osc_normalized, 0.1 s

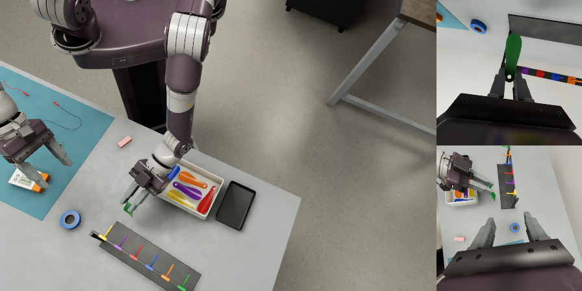R 401 -341 305, 58 20 -79, 60 -76 25, 62. L 502 -215 173, 35 -79 -51, 90 44 -6, 21. Camera 736 -153 999, -33 26 -91, 41 90 11

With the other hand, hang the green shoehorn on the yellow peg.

[-0.001, -0.011, 0.007, 0.000, 0.000, 0.000, -0.32, 0.017, -0.075, -0.032, 0.048, 0.017, 0.064, 0.65]
